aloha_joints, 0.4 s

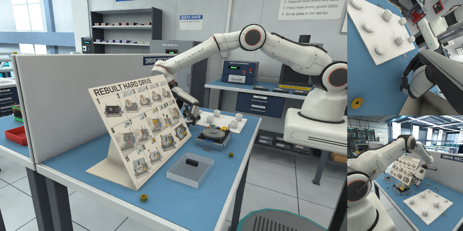R joints -17 62 56 -37 126 120, 601 193 9, -12 25 -96, -90 -43 0, 0, tips 24 54 155, 26 78 157, 9 64 89, -14 60 80, -31 60 72. Torso joints 590. Base. Camera 218 1053 369, 45 -84 -31, -88 -48 4
[-0.292, 1.079, 0.983, -0.648, 2.196, 2.097, 0.00, 0.024, 0.054, 0.155, 0.026, 0.078, 0.157, 0.009, 0.064, 0.089, -0.014, 0.060, 0.080, -0.031, 0.060, 0.072, 0.590, 0.000, 0.000, 0.000]

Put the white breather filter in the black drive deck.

[-0.294, 0.999, 1.074, -0.609, 2.167, 2.134, 0.00, 0.025, 0.062, 0.151, 0.027, 0.071, 0.153, 0.009, 0.064, 0.089, -0.014, 0.061, 0.079, -0.031, 0.060, 0.072, 0.590, 0.000, 0.000, 0.000]
